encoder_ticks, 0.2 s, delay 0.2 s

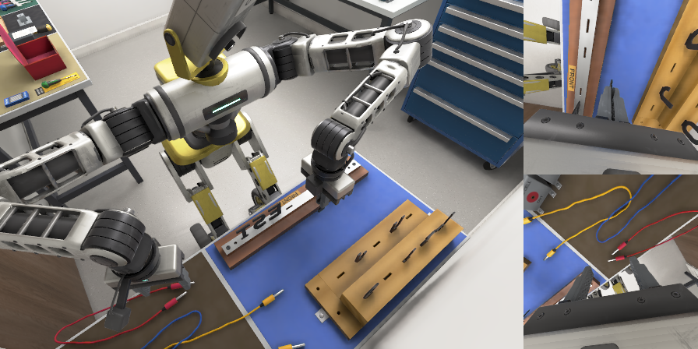R joints 130 69 -117 118 -73 93 72, 363 -300 878, 0 0 -100, -44 -90 0, 66. L joints 111 30 -104 112 106 -81 -10, 377 81 833, 0 1 -100, 100 2 0, 2. Torso joints 238. Base. Camera 631 -213 1439, -53 29 -79, 56 82 -7
3528,2831,717,3388,1217,3112,2870,66,3314,2391,864,3323,3254,1127,1932,2,238,0,0,2048

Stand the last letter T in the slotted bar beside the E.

3527,2830,717,3388,1217,3111,2869,66,3322,2296,882,3396,3259,1166,2088,0,238,0,0,2048
